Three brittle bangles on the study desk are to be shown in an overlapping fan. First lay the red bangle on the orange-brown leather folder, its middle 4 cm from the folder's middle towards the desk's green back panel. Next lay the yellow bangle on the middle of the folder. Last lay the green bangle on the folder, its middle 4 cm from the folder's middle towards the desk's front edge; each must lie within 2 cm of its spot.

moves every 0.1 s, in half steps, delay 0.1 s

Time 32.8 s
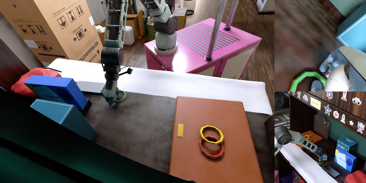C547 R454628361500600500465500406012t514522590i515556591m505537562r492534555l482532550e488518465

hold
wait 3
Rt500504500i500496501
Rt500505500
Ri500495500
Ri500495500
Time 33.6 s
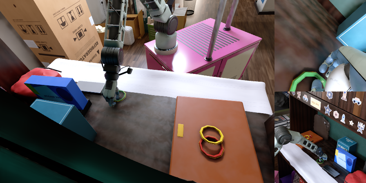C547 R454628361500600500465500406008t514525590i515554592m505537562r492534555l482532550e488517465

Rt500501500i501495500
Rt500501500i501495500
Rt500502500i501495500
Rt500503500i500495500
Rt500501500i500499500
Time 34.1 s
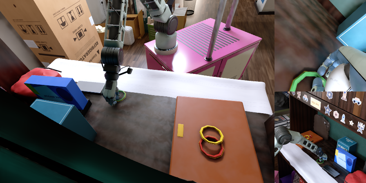C547 R454628361500600500465500406001t515528591i516547592m505537562r492534555l482532550e488517465

Rt500502499i500498499
R501500502t501504498i501497498m500500497r500500497l500500498
hold
Rt501504498i501496498
Rt500504498m500500497r500500498l501500498
Rr500500498
R503500501m500500497r500500498l500500498
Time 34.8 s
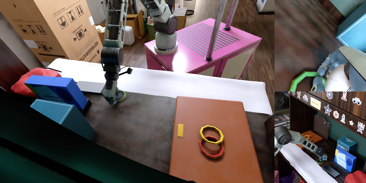C547 R454628361500600500465500406000t515529590i516545591m505537558r492534552l482533547e488517465

hold
Rm500500498r500500498l500501499
hold
hold
R504486499
R511472495r500501499l500501499
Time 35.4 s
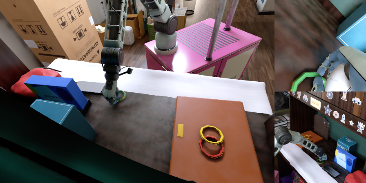C547 R454628361500600500465500406000t514529590i516545591m505537555r492534550l482533545e488518465

R525462486
R541460478
R559462469
R572462460498500501500
R584466452497500502500
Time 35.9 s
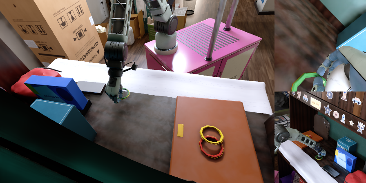C547 R463620356500600500465500406000t514529590i516545591m505537555r492535549l482534544e496514464

R590470451495500503500
R594474450495500503500
R596478449494500502500
R593482449492500503500
R593484449493500504500
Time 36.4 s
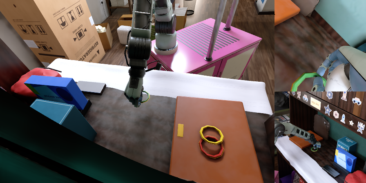C547 R487613342498600495465495406000t514529590i516545591m505537555r492535549l482534544e514513457

R596486449492500503500
R596490449492500503500
R595492448492500503500
R598494448495500503500
R598494448495500503500
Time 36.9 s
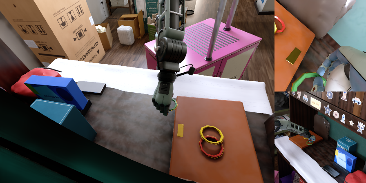C547 R513610327496599489466488407000t514529590i516545591m505537555r492535549l482534544e534516449

R593498449494500502500
R588502452494500502500
R580504457
R564506466497500502500
R549510473
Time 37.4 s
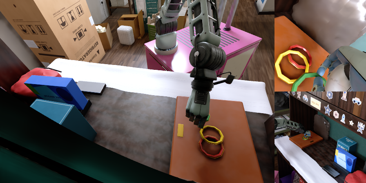C547 R537610314494599485466484407000t514529590i516545591m505537555r492535549l482534544e551524441

R536512481
R521512491
R509506499
hold
Rt502504499i500496498r499501499
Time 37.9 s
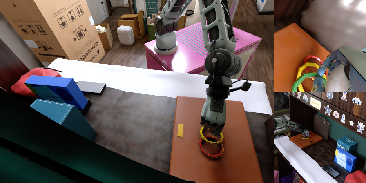C547 R546614309493598484466483408000t514529590i516545591m505537555r492535549l482534544e557528437

hold
R501496502
hold
R499496503
hold
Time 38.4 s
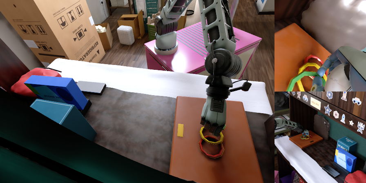C547 R546614309493598484466483408000t516529591i516545591m505537554r491536548l482535544e557528437

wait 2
R501498502
R501502502
R501506504499500498500
R501508504
R501506502
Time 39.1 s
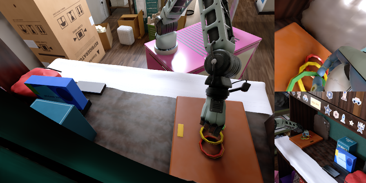C547 R545615309493598484466483408000t516529591i516545591m505537554r491536548l482535544e557529437

R501508502
R501506502
R501504502
Rt500504498
hold
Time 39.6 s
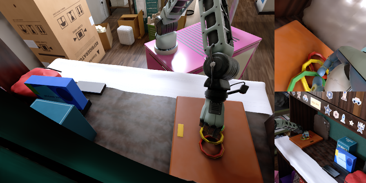C547 R545617309494598484466483408000t516529591i516545591m505537554r491536548l482535544e558530436

hold
Rt500502499i501498499
Rt501500500i500499500
Rt500498500i500502500
Rt500497500i499503500
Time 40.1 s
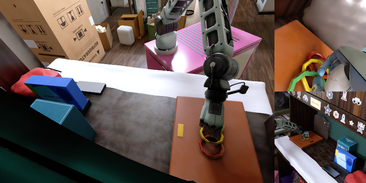C547 R545617309494598484466483408000t515529591i516545592m505537554r491536548l482535544e558530436

Rt500496500i499504500
Rt500493501i499509500m500500502r500500501l500500501
Rt499496500m500500505r500498503l500500502
Rm500500505l500499503
Rm500500505r500498503l500500503
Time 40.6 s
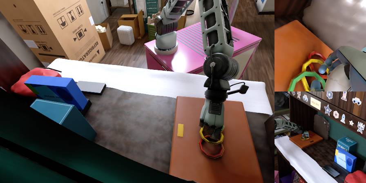C547 R545617309494598484466483408011t515522591i515554592m505537557r491535549l482534545e558530436

Rr500499503l500500501
Rm500500502r500500502l500500501
Rr500500502l500500501
hold
Rr500500502
Rl501500501
R502490503t499492500i499509500r500501501
R502476503t498485503i498517504
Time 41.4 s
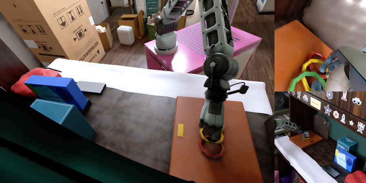C547 R545617309494598484466483408012t514522591i515556592m505537562r491533555l482534549e558530436

R502458506t499484509i498522512l500499501
R502446511t499483512i499523511
R507436522t501482509e480468532
R512430537t500486503i501507500
R518434550
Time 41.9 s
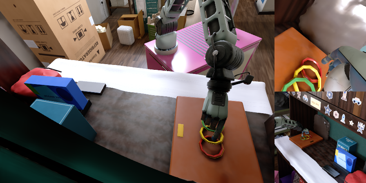C547 R546608311494598484466483408048t513501602i512586604m505537562r491534555l482533550e555524441

R523448561t499497499
R522464560
R519476555
R517486544
R512492533
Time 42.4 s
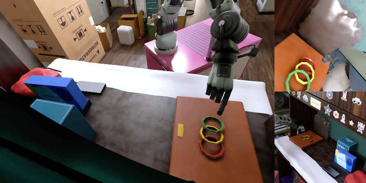C547 R552595326494598483466482408061t512490603i513589604m505537562r491534555l482533550e556514456

R509494521
hold
hold
hold
hold
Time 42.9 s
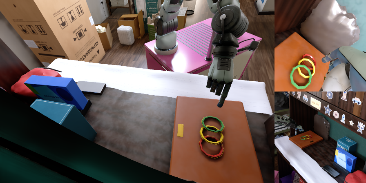C547 R553594330494598484466482408061t512490603i513589604m505537562r491534555l482533550e556512460

hold
hold
hold
hold
hold
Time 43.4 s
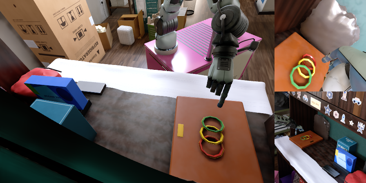C547 R553594330494598484466483408061t512490603i513589604m505537562r491534555l482533550e556512460

hold
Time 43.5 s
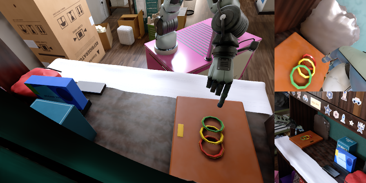C547 R553594330494598484466483408061t512490603i513589604m505537562r491534555l482533550e556512460

hold
hold
hold
hold
hold
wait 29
done
